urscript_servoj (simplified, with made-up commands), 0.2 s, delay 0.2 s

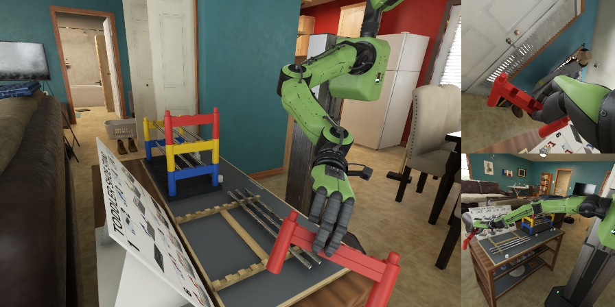R joints -20 76 66 -35 88, 385 -804 169, 12 -53 -84, 54 -67 50, 12, tips 15 40 125, 22 67 127, 3 67 130, -10 40 66. Torso joints 700. Base. Camera 532 -1136 441, -72 61 -34, 64 77 3
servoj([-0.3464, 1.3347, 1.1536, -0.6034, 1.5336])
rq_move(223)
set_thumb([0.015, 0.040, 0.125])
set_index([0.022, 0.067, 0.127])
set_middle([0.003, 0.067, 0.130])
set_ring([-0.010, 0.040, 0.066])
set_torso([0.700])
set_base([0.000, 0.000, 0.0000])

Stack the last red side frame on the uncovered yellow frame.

servoj([0.0042, 1.2383, 1.1051, -0.9389, 1.3221])
rq_move(255)
set_thumb([0.016, 0.064, 0.115])
set_index([0.021, 0.054, 0.124])
set_middle([0.004, 0.056, 0.127])
set_base([0.000, 0.000, 0.0001])
